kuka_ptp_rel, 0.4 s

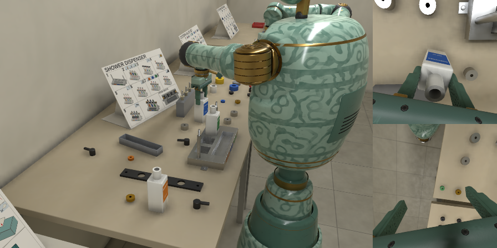R joints 120 74 -109 127 -117 109 -124, 362 -328 275, 1 1 -100, 64 77 1, 110. L joints 89 -6 -108 54 121 -87 100, 517 -46 106, 0 0 -100, -24 97 0, 49. Torso joints 379. Base. Camera -505 1039 730, 64 -62 -45, -69 -72 0

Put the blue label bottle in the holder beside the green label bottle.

R: PTP_REL {A1 0.04, A2 0.05, A3 0.01, A4 0.11, A5 -0.02, A6 0.04, A7 0.04}
L: PTP_REL {A1 1.95, A2 0.76, A3 0.69, A4 1.98, A5 1.43, A6 -1.60, A7 1.44}
L: GRIP(39.4)
